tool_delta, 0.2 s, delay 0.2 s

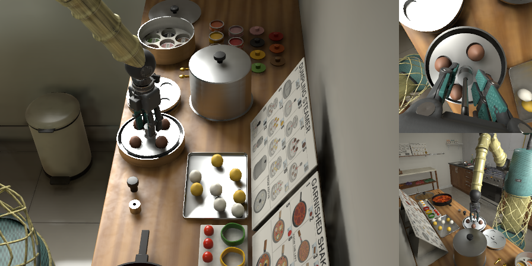R -216 1262 1346, 0 100 0, 75 0 -66, 40. Camera 1348, -3 70 72, 100 5 0

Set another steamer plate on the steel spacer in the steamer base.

R500500451
